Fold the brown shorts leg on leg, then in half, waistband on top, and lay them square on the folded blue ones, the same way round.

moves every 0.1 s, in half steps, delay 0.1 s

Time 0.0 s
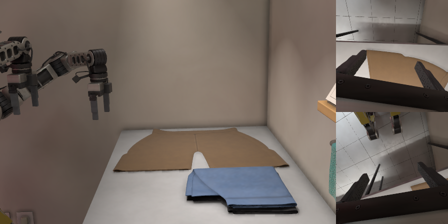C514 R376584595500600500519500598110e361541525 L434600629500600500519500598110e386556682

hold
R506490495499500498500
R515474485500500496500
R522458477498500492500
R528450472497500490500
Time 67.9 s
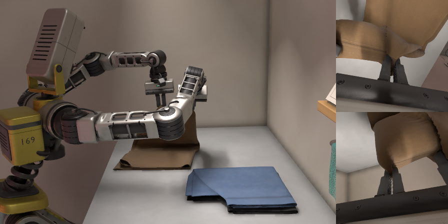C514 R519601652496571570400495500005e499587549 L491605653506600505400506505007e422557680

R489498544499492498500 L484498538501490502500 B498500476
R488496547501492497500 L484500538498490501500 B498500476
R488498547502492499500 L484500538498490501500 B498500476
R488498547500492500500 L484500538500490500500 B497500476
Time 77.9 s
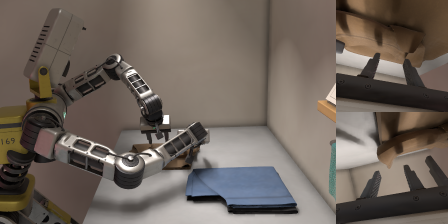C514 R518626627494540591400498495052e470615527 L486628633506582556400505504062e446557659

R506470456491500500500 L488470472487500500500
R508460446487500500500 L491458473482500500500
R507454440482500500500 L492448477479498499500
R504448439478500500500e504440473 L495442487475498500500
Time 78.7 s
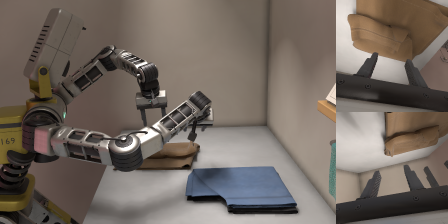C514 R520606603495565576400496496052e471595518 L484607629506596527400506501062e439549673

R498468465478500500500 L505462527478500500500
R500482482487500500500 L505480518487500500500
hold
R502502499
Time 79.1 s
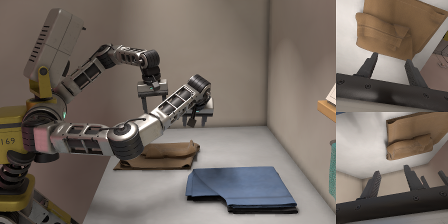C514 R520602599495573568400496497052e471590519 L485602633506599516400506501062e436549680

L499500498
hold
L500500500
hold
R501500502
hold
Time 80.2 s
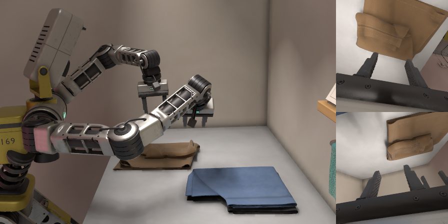C514 R520602598496573568400495500052e470590517 L486603634505599515400505501085e436550681

R498494479495520503500 L519520533496506500500
R499494476495524503500 L520522535496506502500
R500494473495526503500 L520526535496504500500
R499494471493526504500 L519528533494506501500
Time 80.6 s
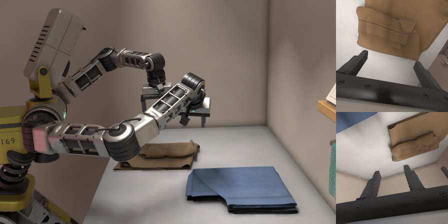C514 R520601593506576565402494517052e467589511 L490607641505599512400505505104e436555686

R498494470493528504500 L519528533494506501500
R497494468493530504500e483482473 L520530530494506501500
R498494465494532505500 L519532528494506501500
R498490465493532504500 L517534525494508501500
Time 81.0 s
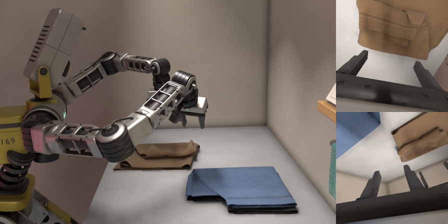C514 R519600586518579558408492538052e464585505 L495614648505600507401504509104e437560691

R497494463491532505500 L516534521494508501500
R497492463493532504500 L515534515494506501500
R497492463493532504500 L513534511494506501500
R496492462491534505500 L510534506496506502500
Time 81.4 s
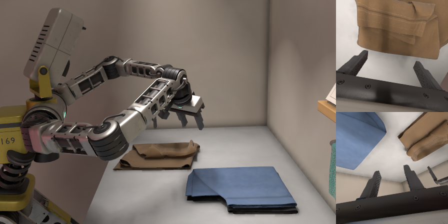C514 R519598578528583548420492560052e461583501 L498621652504600502401504514104e437565694

R496494462491534505500 L509536500496504502500
R495492464493532504500 L507536496
R496492466494530505500 L504536495
R496492466493530504500 L503534494
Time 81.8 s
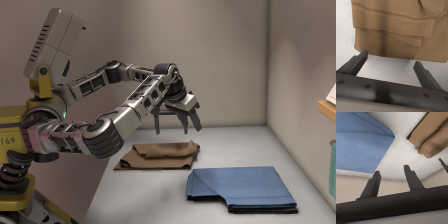C514 R518596570536586535438494578052e458580499 L500629653503600500401503517104e439569694

R496494466493530504500e489482492 L503532492
R494494467493528504500 L503524492e503506496
R493494470493526504500 L501520493e503504496
R495494473493524504500 L501514493e504504495
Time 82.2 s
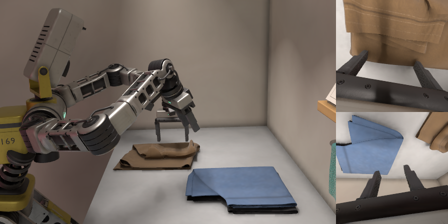C514 R516595563540589522456497590052e457577497 L500635651503600500401503517104e440571693

R496494475495522503500 L500514491e504504495
R497496477496518502500 L500510491e503502496
R497496481496516502500 L500506491e502498495
R499498489 Le501500497
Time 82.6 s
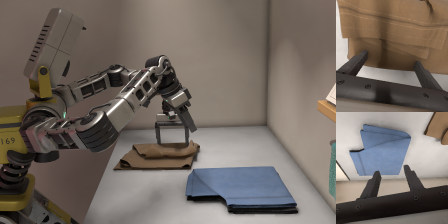C514 R516594557541590513471500596052e456576497 L500638649503600500401503517104e441572692

hold
hold
hold
L501506497499502503500
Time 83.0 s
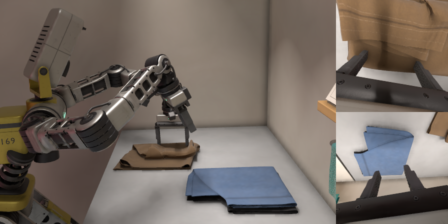C514 R516594557541590511473500596052e456576497 L500638649503600500401503517104e441572692

L500510491500502504500
L500508482500500504500
L500502473499498503500
L498500470498498501500
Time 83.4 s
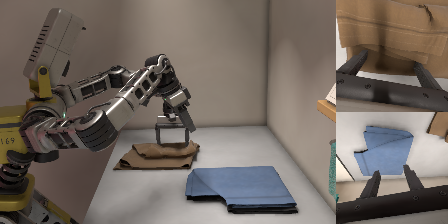C514 R516594557541590511473500596052e456576497 L500639645500600499401500517104e443573689

L498500470498498501500
L499502469498498501500
L499502469497496499500
L498500470497496499500
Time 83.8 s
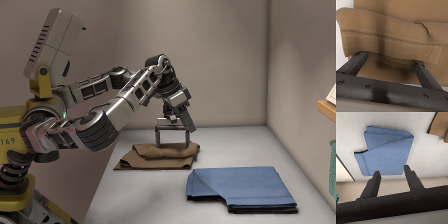C514 R516594557541590511473500596052e456576497 L500640639500600498401500515104e445573685

L498500470496498502500
L499500469496498502500
L499500469497496499500
L499500469497496499500
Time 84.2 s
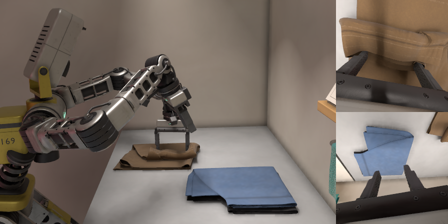C514 R516594557541590511473500596052e456576497 L500639632500600496401500512104e447574682

L499500471
L500500482498498501500
hold
hold
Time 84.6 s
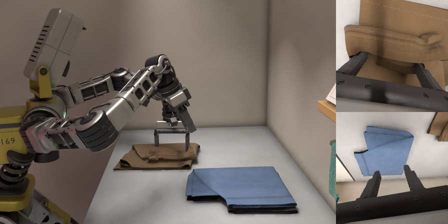C514 R516594557541590511473500596052e456576497 L500639628499600494401500511104e448574680

hold
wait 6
L499500485497498499500
L498500470497496499500
L498500462496496500500
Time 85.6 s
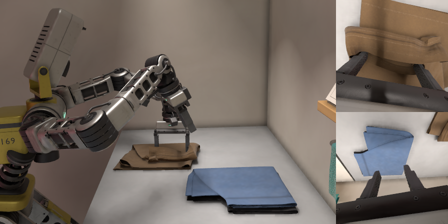C514 R516594557541590511473500596052e456576497 L499639625500600493400500510104e448574678

L499500464496494500500
L499498467496496500500
L499494469494498501500
L499494469492498502500
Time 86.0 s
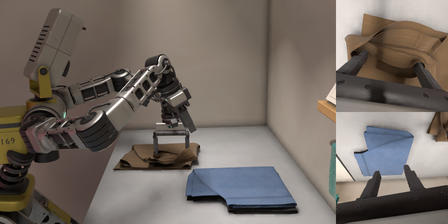C514 R516594557541590511473500596052e456576497 L499639618500599490400500507104e450575675

L499494471494498501500
L500496482496498500500
L501498493
hold
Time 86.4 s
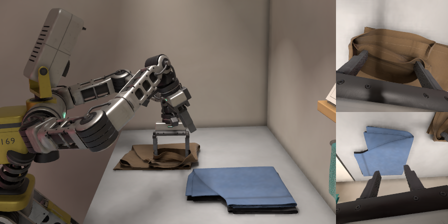C514 R516594557541590511473500596052e456576497 L499638614499599486400500506104e450575673

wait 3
L501500488
L500500475
L499498471e503490476
L500496475e501490479
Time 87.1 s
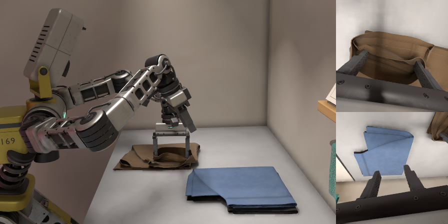C514 R516594557541590511473500596052e456576497 L499638610499599486400500506104e451574670

L500492475e501496481
R500500500 L499490476
L501482479
L501476484
